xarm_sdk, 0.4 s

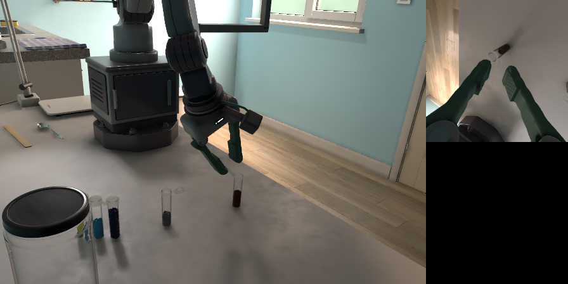R 438 -23 109, -8 45 -89, -4 -89 -45, 19. Camera 868 -379 371, -74 55 -38, 58 81 4
arm.set_servo_cartesian([438.0, -22.8, 109.0, -153.1, 5.1, 0.0])
arm.set_gripper_position(161)

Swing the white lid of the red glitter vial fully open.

arm.set_servo_cartesian([439.2, -3.0, 116.8, -170.2, 6.0, -1.8])
